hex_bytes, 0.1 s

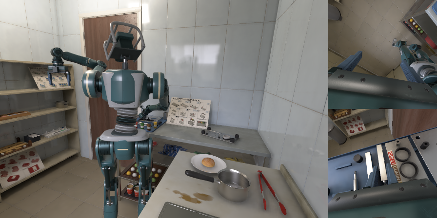R -268 498 1651, -65 71 28, 40 -1 92, 22. L -725 94 1142, 0 100 0, 100 0 8, 110. Base. Camera 519, 1 22 98, 100 -3 0

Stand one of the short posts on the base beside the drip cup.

800800800800800800FF0800800800800800800000800800800
